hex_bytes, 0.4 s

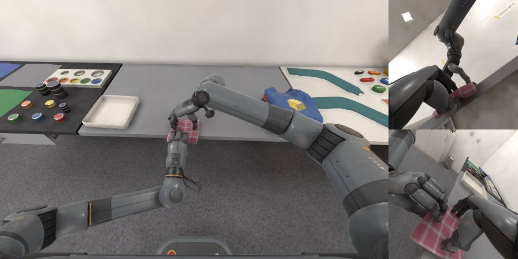R -41 496 434, 1 100 0, -99 1 12, 67, tips 16 5 124, 27 89 125, 6 89 125, -16 89 121. L -45 506 381, 4 37 93, -2 93 -37, 16, tips 17 -30 124, 25 -61 125, 6 -63 125, -14 -61 121. Base. Head 0 50. Camera 1295, 0 77 64, 100 0 0

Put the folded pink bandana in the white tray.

8008008008008008004B180080080080080080080080E8078008008007FE8117F6800800800FCF8007B98027F8848803800861802807845801800800800800800
